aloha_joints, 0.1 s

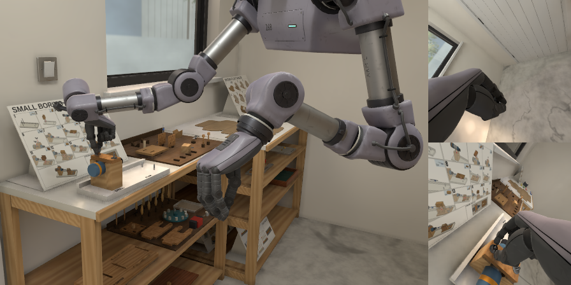R joints 35 0 48 -30 -108 126, 513 -374 142, -2 -2 -100, -64 -77 3, 2, tips 10 34 124, 22 60 125, 5 44 72, -11 40 64, -27 38 58. L joints -20 10 135 0 -80 0, 345 322 213, -3 16 -99, -100 5 4, 0, tips 15 -41 124, 21 -51 125, 5 -50 125, -11 -51 122, -29 -52 109. Torso joints 787. Base. Camera 572 899 493, -33 -91 -25, -94 33 4
[-0.351, 0.176, 2.359, 0.002, -1.396, 0.002, 0.00, 0.015, -0.041, 0.124, 0.021, -0.051, 0.125, 0.005, -0.050, 0.125, -0.011, -0.051, 0.122, -0.029, -0.052, 0.109, 0.618, 0.005, 0.842, -0.528, -1.882, 2.204, 0.02, 0.010, 0.034, 0.124, 0.022, 0.060, 0.125, 0.005, 0.044, 0.072, -0.011, 0.040, 0.064, -0.027, 0.038, 0.058, 0.787, 0.000, 0.000, 0.000]

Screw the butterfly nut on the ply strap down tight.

[-0.350, 0.177, 2.359, 0.002, -1.396, 0.002, 0.00, 0.015, -0.044, 0.122, 0.021, -0.049, 0.125, 0.005, -0.049, 0.125, -0.011, -0.051, 0.122, -0.029, -0.052, 0.109, 0.636, 0.008, 0.817, -0.508, -1.896, 2.245, 0.00, 0.015, 0.036, 0.124, 0.022, 0.057, 0.125, 0.005, 0.044, 0.071, -0.011, 0.040, 0.063, -0.027, 0.038, 0.057, 0.787, 0.000, 0.000, 0.000]
